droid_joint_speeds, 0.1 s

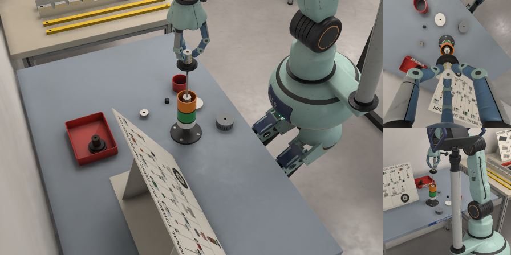R joints -7 2 87 0 80 -91, 427 54 1091, -1 2 -100, -14 99 2, 18, tips 0 -16 146, 16 9 146, -14 9 146. Torso joints 166. Base. Camera 769 804 1712, -29 -61 -74, -91 41 2

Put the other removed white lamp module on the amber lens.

[0.01, 0.04, 0.01, 0.02, -0.01, -0.01, 0.98, 0.000, 0.000, 0.000, 0.000, 0.000, 0.000, 0.000, 0.000, 0.000, 0.000, 0.000, 0.000, 0.00]
